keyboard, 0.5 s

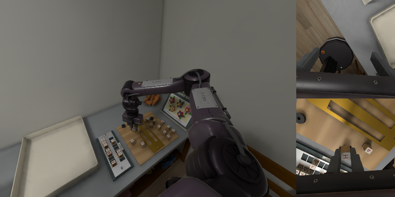R -88 548 456, -1 100 1, 95 1 -31, 19. L -467 366 -32, 0 100 0, -1 0 100, 110. Base. Camera 661, 0 57 82, 100 0 0

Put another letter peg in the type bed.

R> a4 f3 w5 x19 L> a5 f3 w6 B -2 0 -0.1
